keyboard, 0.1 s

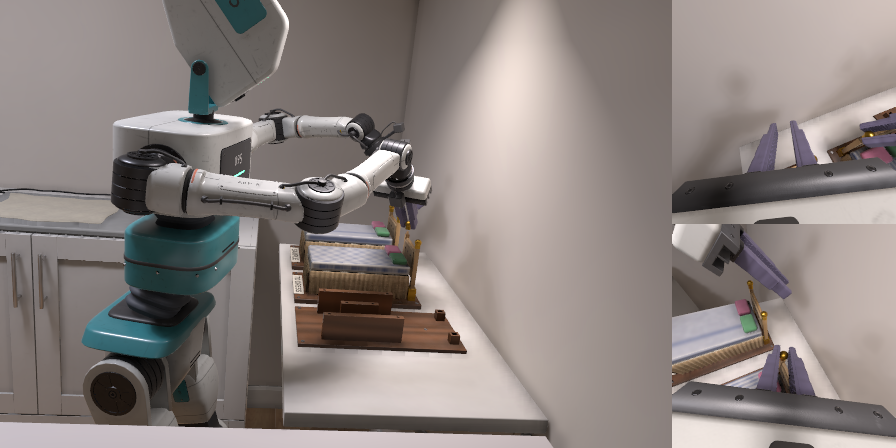R 221 389 1468, 29 74 61, 91 0 -42, 15. L 264 369 1612, 70 71 -10, -15 0 -99, 24. Base. Camera 1473, 3 27 96, 100 -10 0

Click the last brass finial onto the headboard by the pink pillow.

R> f2 x15
